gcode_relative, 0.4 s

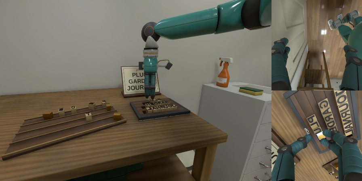R 451 -444 54, -1 -1 -100, -59 81 0, 22, tips 0 -21 146, 12 22 146, -12 16 145. L 193 339 275, 1 0 -100, -50 -87 -1, 126, tips 0 75 145, 12 -74 147, -12 -74 147. Base. Head -46 16. Camera 169 -67 202, 67 -69 -27, -72 -70 0

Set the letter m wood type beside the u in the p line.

T1 G91 G1 X39.6 Y56.3 Z20.0 A-0.2 B-0.6 C-29.1 S25.3
T1 M100 (index) 0.0 -1.0 -0.1
T1 M100 (middle) 0.0 2.3 1.1
